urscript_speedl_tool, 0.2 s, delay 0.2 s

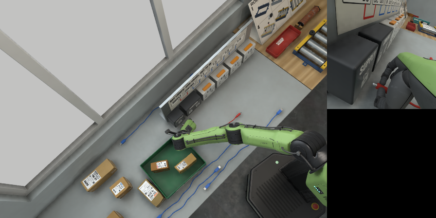R -113 1597 460, -20 95 25, 68 -5 74, 0, tips 18 35 106, 20 55 108, 7 45 63, -10 43 55. Base. Camera 1621, -14 93 33, 99 15 0

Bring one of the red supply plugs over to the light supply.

speedl(in_tool([-0.075, 0.032, -0.019, -0.04, 0.19, -0.12]), a=5)
rq_move(255)
set_thumb([0.000, 0.000, 0.000])
set_index([0.000, 0.000, 0.000])
set_middle([0.000, 0.000, 0.000])
set_ring([0.000, 0.000, 0.000])
set_base([0.000, 0.000, 0.00])
